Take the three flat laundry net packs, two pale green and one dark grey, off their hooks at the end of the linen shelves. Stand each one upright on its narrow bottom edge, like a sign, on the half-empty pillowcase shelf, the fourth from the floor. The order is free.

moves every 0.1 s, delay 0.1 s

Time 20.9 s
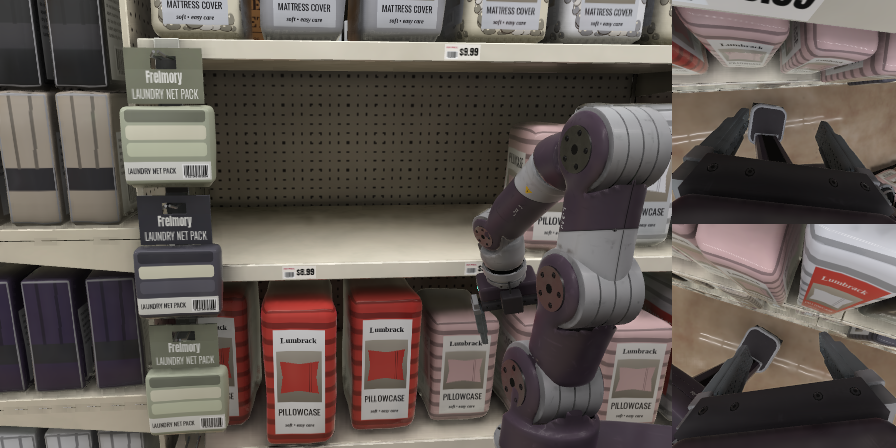C514 R684604460481593532586500552094e668510392 L579601459527593526596476484094e573511387

hold
L493499501500498501500
L482498503501495503495
R500499500 L469496504502491505500
L457496505502487507496
L448497504502485509500
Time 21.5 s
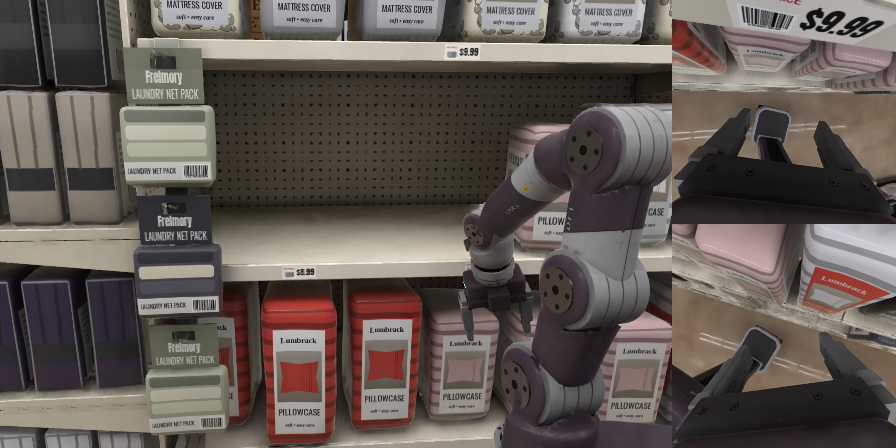C514 R684604460481593532586500552094e668510392 L570600461520593530598481493085e575511387

L443499502503483511496
L441502499504481512500
L441504497504480512500
L441506494504480512500
L440508491505480513500
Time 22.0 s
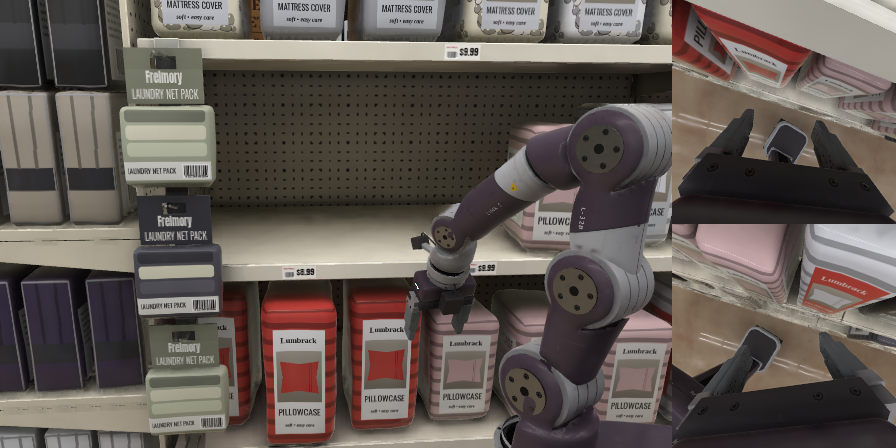C514 R684604460481593532586500552094e668510392 L540601461492592538597498525081e578511391

L441509488505479514500
L442509485506479514500
L443508484507480513500
Re500499500 L444508482507480513500e484506516
L445509481507481513500
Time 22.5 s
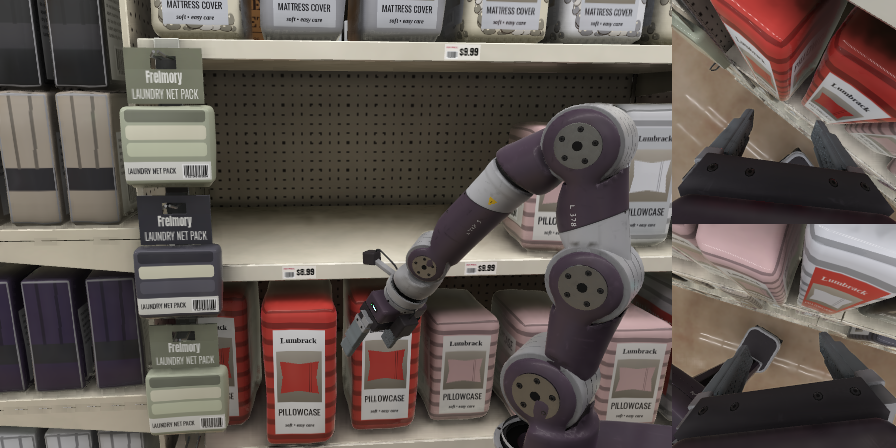C514 R684604460481593532586500552094e668510392 L509605455458582539580513559081e573511400

L448508482507483512500e475509517
L449508484508484512500e466506520
L446509487510483512500e459509521
L444509489511482512500e455515520
L443508492511483513500e454519520
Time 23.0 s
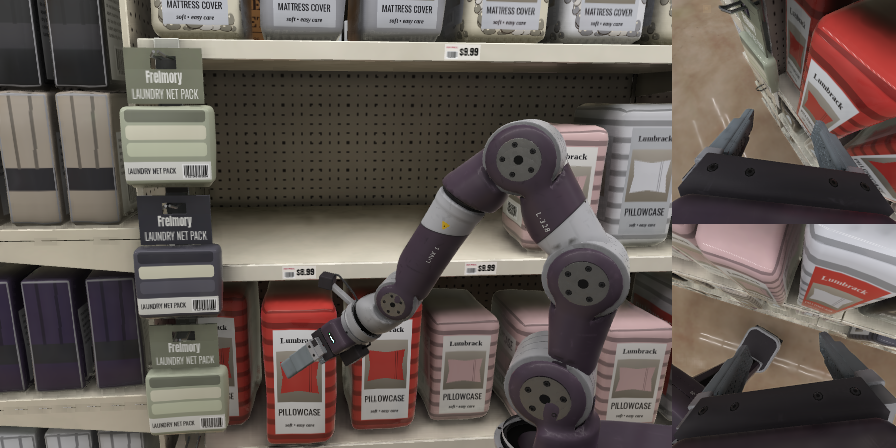C514 R684604460481593532586500552094e668510393 L481610448432565533555515582081e558516409

Re499501499 L446509495511484513500e456525519
L452508500511485512500
L460506504510487510500
L472505506507491508500
L483503505505494506500
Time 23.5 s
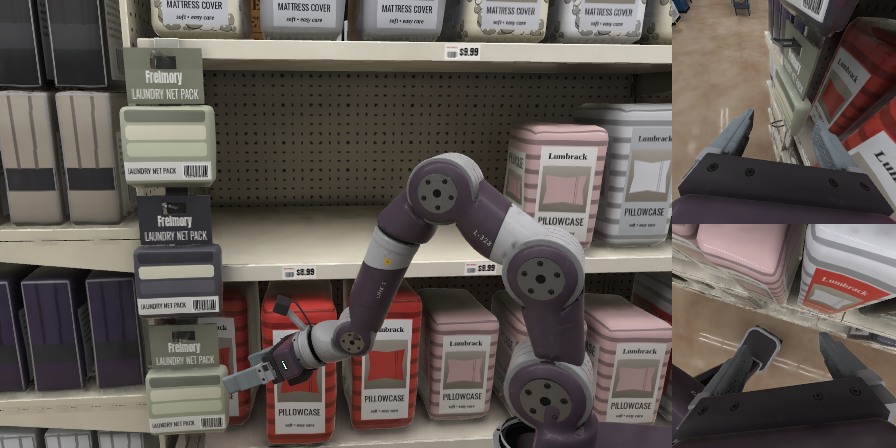C514 R684604460481593532586500552094e668510392 L455614448414545524529506595081e536527419

R501500499 L493500502
L499499500
hold
hold
hold
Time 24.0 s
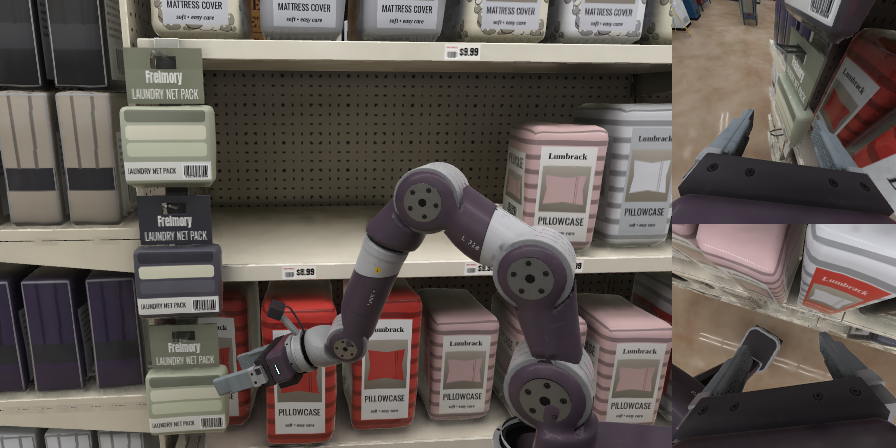C514 R684604460481593532586500552094e668510392 L451615449411541522526504597081e532531422

hold
L501499500
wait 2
L498501504499503500500
L494504508498506501500
L490507512497508501500
L487508514497509501500
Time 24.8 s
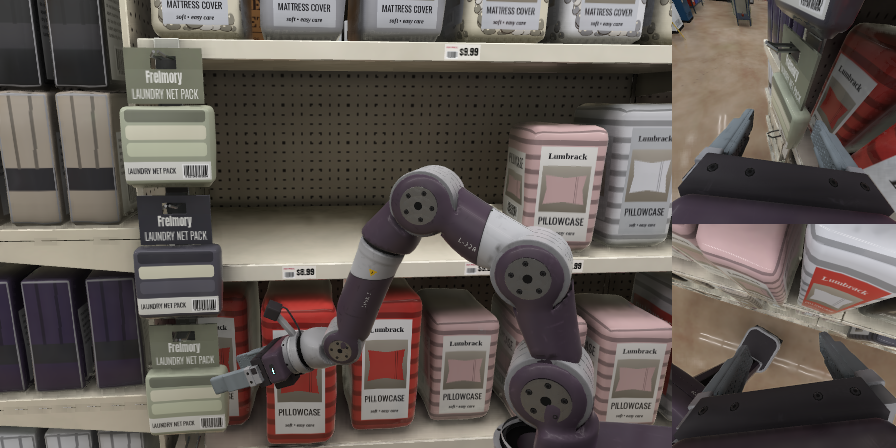C514 R684604460481593532586500552094e668510392 L450616452412541526531506595081e531532422

L482510514497507501500
L480511513498505501500
L481510510
L483508507
L487506505
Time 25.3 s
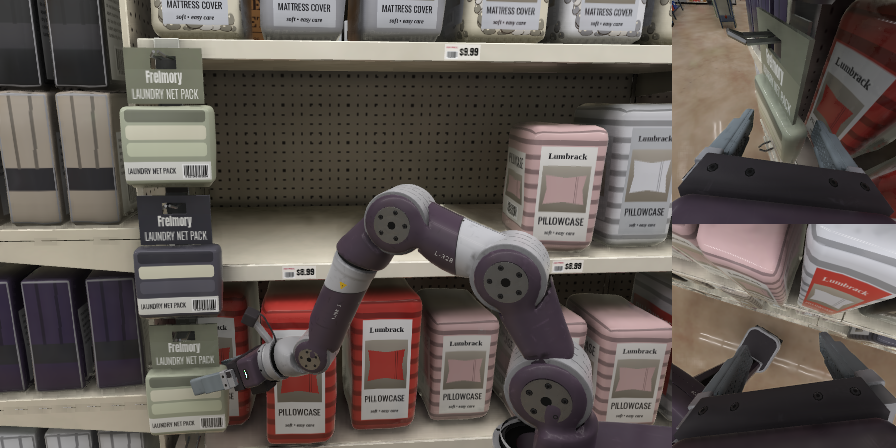C514 R684604460481593532586500552094e668510392 L439622459415541532540511591081e522539425

L490505504
L493503502
L495502501500500500496
L499500499501498500500
L502499497502495500493
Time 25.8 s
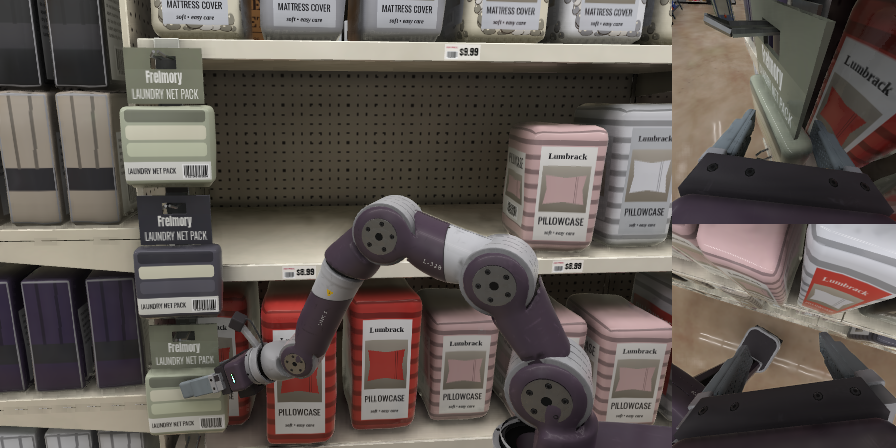C514 R684604460481593532586500552094e668510392 L434625461415541532539510591077e518544426

L504499496503494499500
L504499496503494499492
L504499496503493499500
L504499496503493499491
L504498496503494500500
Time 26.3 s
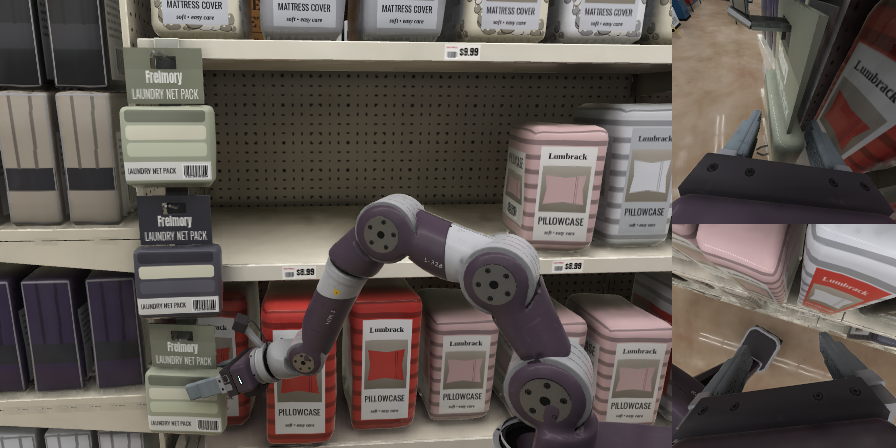C514 R684604460481593532586500552094e668510392 L435625459412541524529504596053e520544428

L504498496502494500493
L504499496502494499500
L503499497502495499500
hold
hold
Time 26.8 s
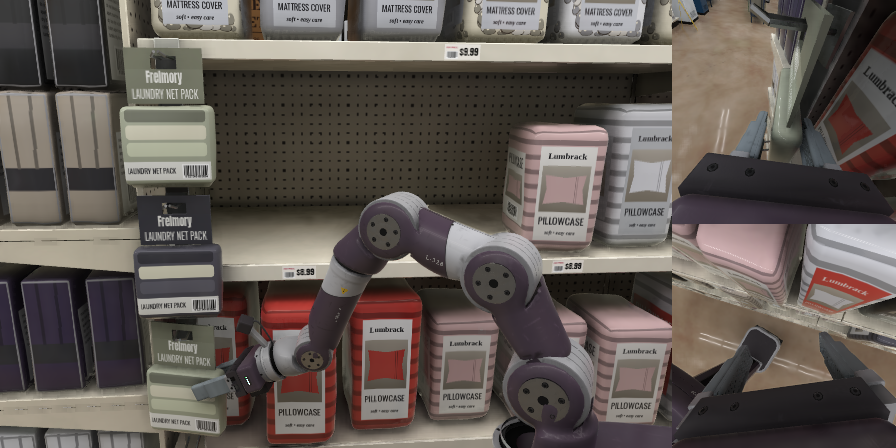C514 R684604460481593532586500552094e668510392 L437625458410541517519500598046e521543430

hold
L501499499500500500487
hold
hold
hold
hold
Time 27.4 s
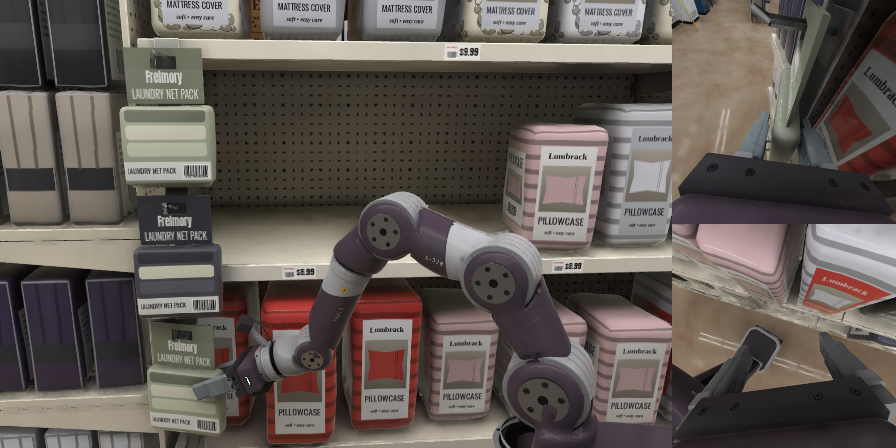C514 R684604460481593532586500552094e668510392 L437625458410541517519500598040e521543430

hold
hold
L501498499500500500504
L502498499
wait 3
L501498499
hold
hold
L502495494
L502492487
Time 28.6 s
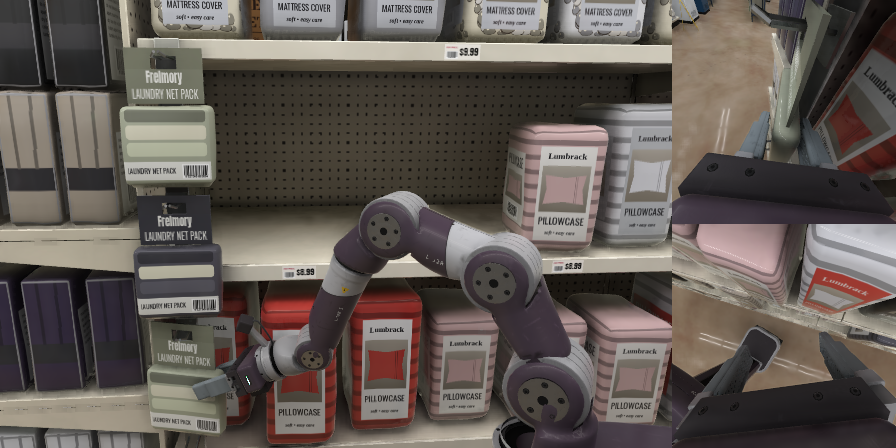C514 R684604460481593532586500552094e668510392 L437625457411541517519500598040e521543430

L503492480
L504494475
Re500499500 L506493473e510497482
Re500498500 L508491473e522501477
Re500498500 L510491477e527504479
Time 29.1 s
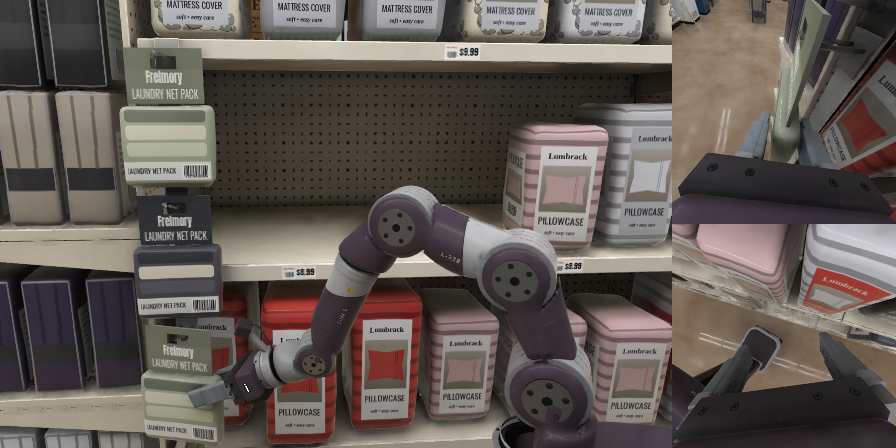C514 R683604460481593532586500552094e668510392 L438621446411541517519500598040e524540423

Re500499501 L510493482e524506483
L506496490e513504491
Le504501497
hold
L500499500501500501500
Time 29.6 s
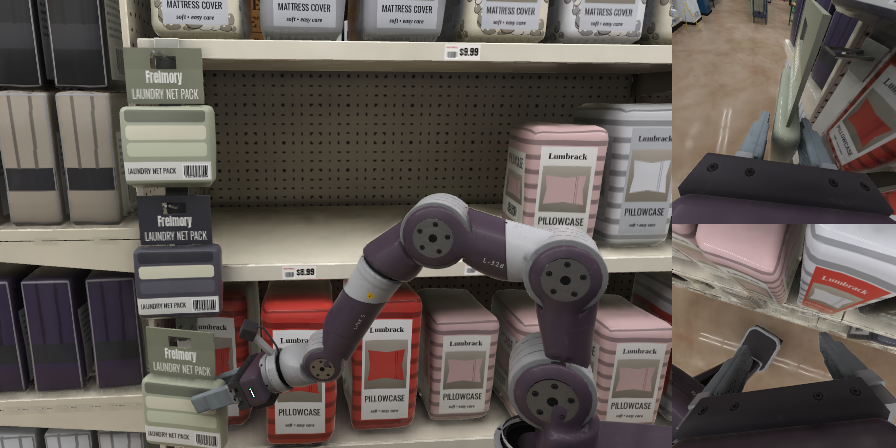C514 R684604460481593532586500552094e668510393 L441619439411541517519500598040e533541415

hold
hold
hold
hold
L505490496499498500500
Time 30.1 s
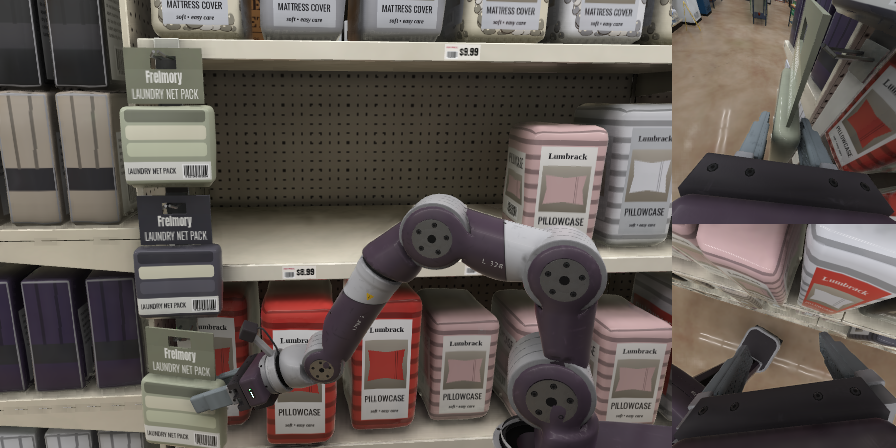C514 R684604460481593532586500552094e668510392 L441619439410540517519500598040e533541415

L509480491498497499500
L515469487498496498500
L520461486498495498500
Re499500500 L524455489497495499500e530464492
Re500500499 L525452493497496499500e529460493
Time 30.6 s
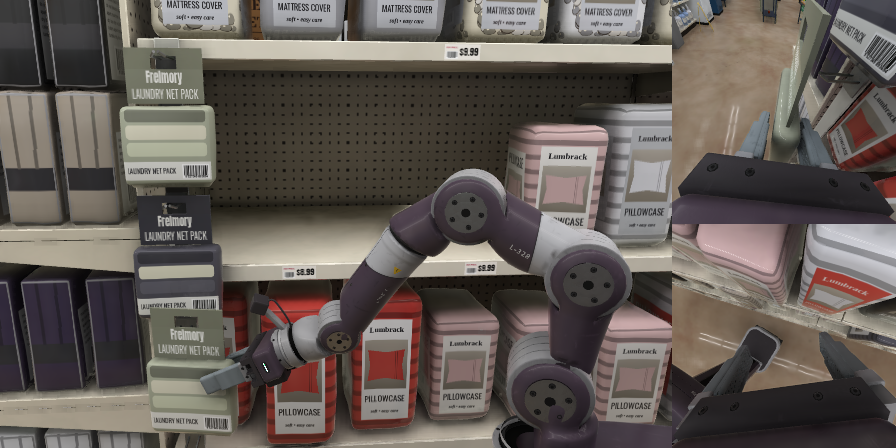C514 R684604460481593532586500552094e668510392 L448605434410543510513503599040e543532412

Re500500499 L526452497498497499500e532463491
Re500501500 L527453502e535468489
Re500501499 L529453505499500500500e537473487
Re500502500 L529453507e538479484
L529454509500502501500e540488480
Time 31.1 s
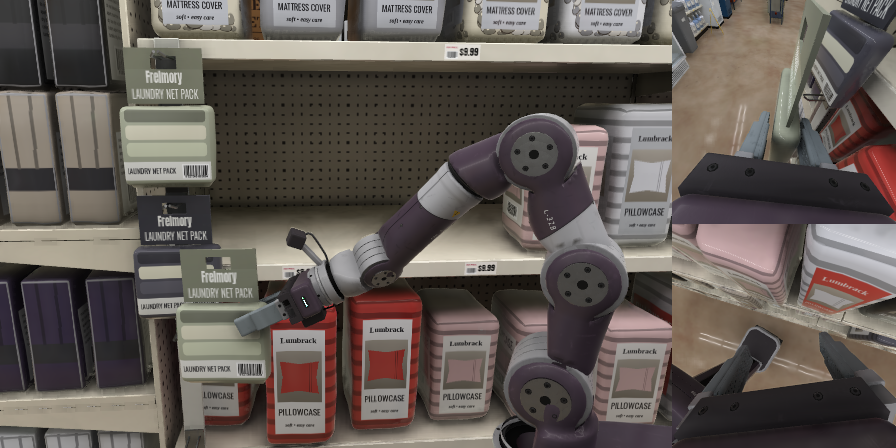C514 R684604460481593532586500552094e668510392 L463580434411545506510506599040e561514406

L529455511500503501500e539495477
L529454513501504502500
L527453517501506502500
L523454522501507502500
L518455528502508501500
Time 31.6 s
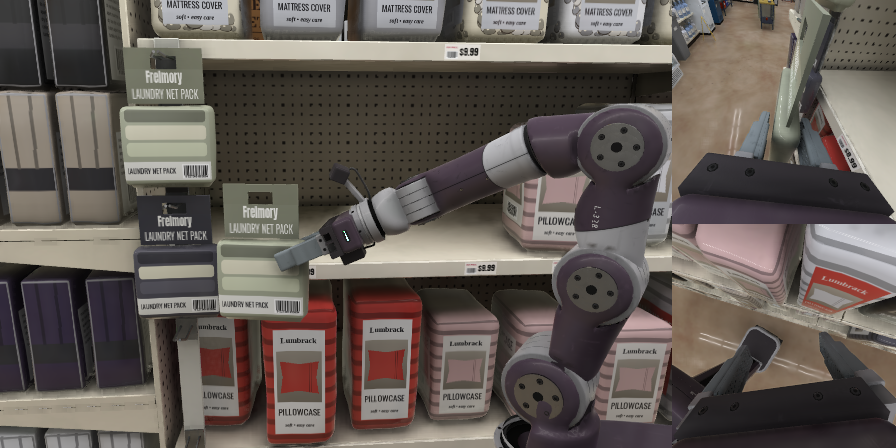C514 R684604460481593532586500552094e668510392 L478556441410542513517505598040e580510394

L510458536503510501500
L502464542503511500500
L492475547502511499500
L483485550502510499500
L473494548502509500500
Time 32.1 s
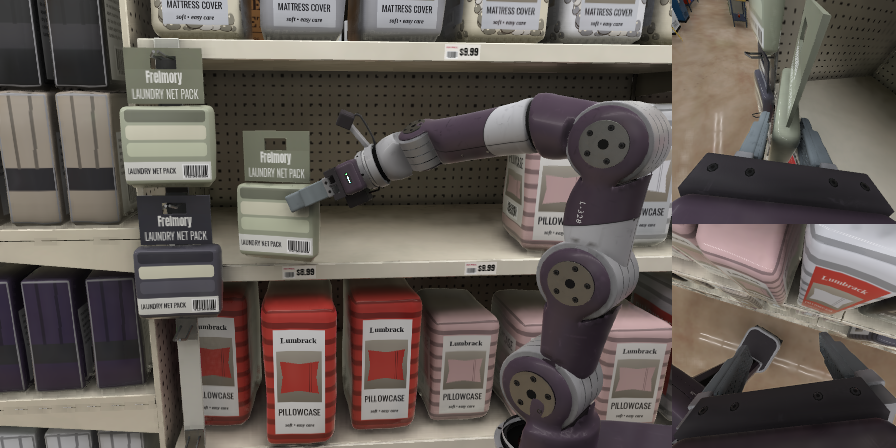C514 R684604460481593532586500552094e668510392 L480538462414542529533501594040e578510394

L467501544501508500500
L465505538501507501500
L467506532501505502500
L472505526501504502500
L477505521501503501500
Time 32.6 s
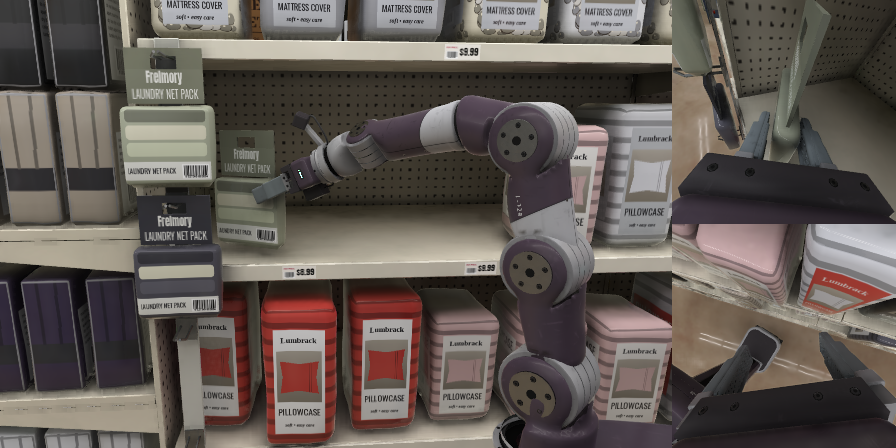C514 R684604460481593532586500552094e668510392 L463540483418542540544500590040e561510411

L483506515501502501500
L488507510501502501500
L494507505
L499506501
L501503499
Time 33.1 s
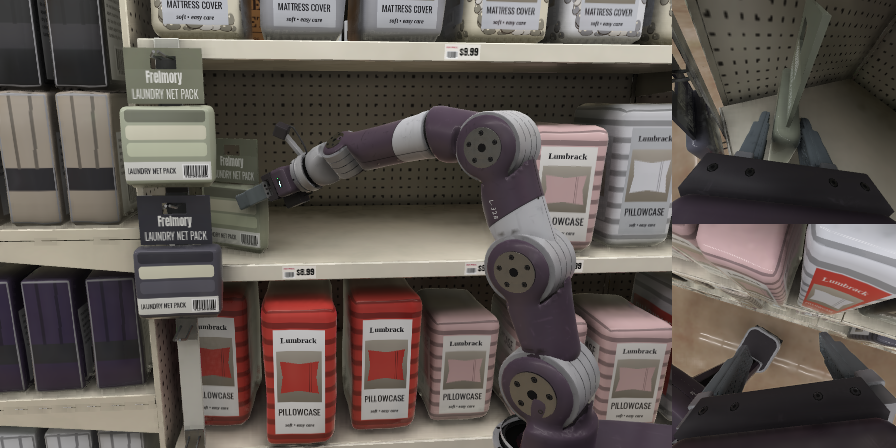C514 R684604460481593532586500552094e668510392 L456545490419541543547500588040e553513419

hold
hold
hold
L500499500500500500500
hold
hold
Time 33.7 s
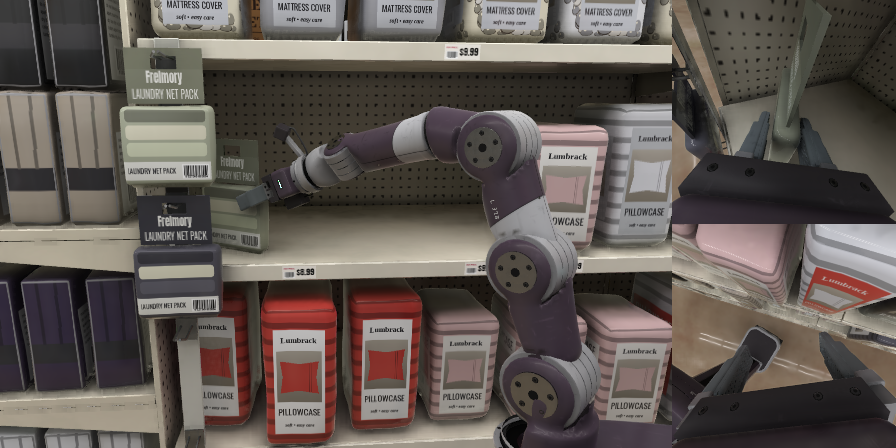C514 R684604460481593532586500552094e668510392 L456545490419540543547499588040e553513419

hold
hold
L501499498500500500532
hold
L501499499
hold
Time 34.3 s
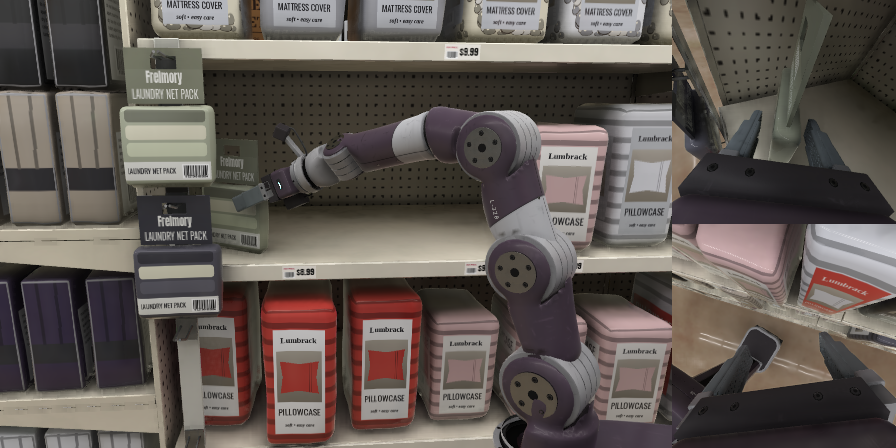C514 R684604460481593532586500552094e668510392 L456545490419540543547499588073e553513419

hold
hold
L510500494
L519501489499500500500
L528500484
L533500479500498499500
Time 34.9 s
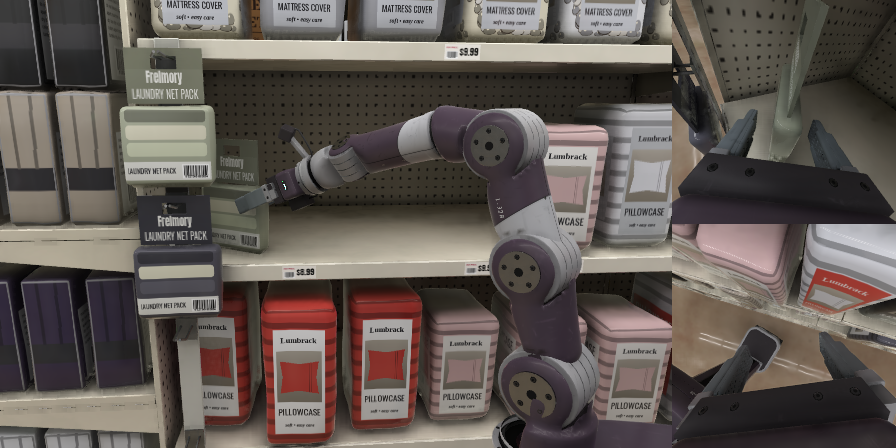C514 R684604460481593531586500552094e668510392 L459545488419541543547500588072e556512416

L529502469500493498500
L520506461498488496497
L503509459498485495500
L488510460498483495500
L476512467498481495500
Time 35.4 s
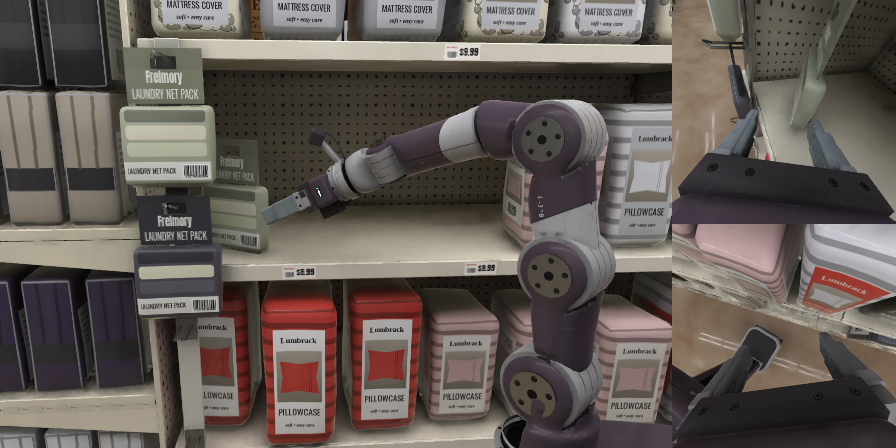C514 R684604460481593532586500552094e668510392 L471547471416544530534499594069e566509406

L470512476499481496497
L469511485499483497500
L470509491499486498500
L477507495499489499500
L485505497500492500500
